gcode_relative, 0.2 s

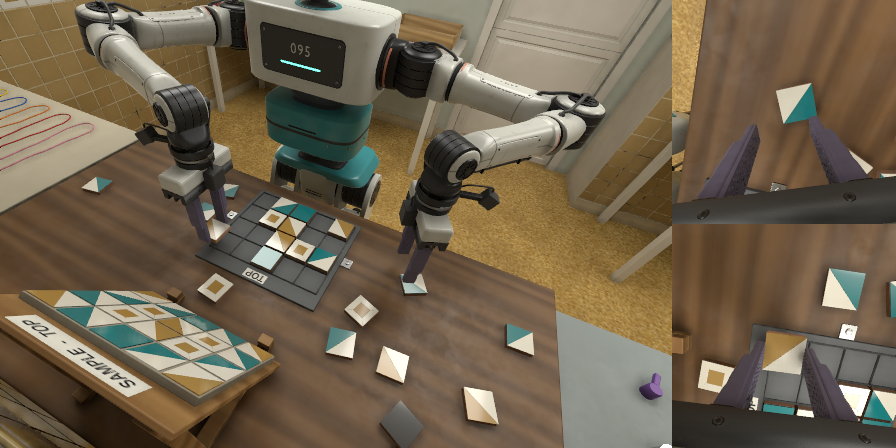R 468 -27 60, 1 0 -100, -100 -3 0, 47. L 354 369 53, -1 -1 -100, 91 42 -1, 62. Base. Camera 792 361 555, -66 -24 -71, -42 90 9

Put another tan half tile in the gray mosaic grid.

T1 G91 G1 X-7.0 Y13.4 Z-2.0 A0.2 B0.2 C-0.8 S37.0
T2 G91 G1 X7.1 Y20.3 Z-2.1 A-0.3 B-0.1 C2.7 S61.9
